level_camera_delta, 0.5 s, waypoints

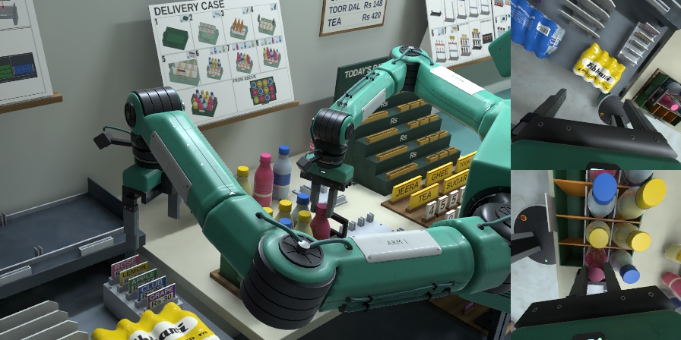R 210 751 1376, 0 100 0, -84 0 54, 29. L -129 592 991, 1 100 0, 46 0 89, 110. Base. Camera 901, 3 43 90, 100 -7 0

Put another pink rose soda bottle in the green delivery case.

R501501501500500500517 L500500500 B500500500
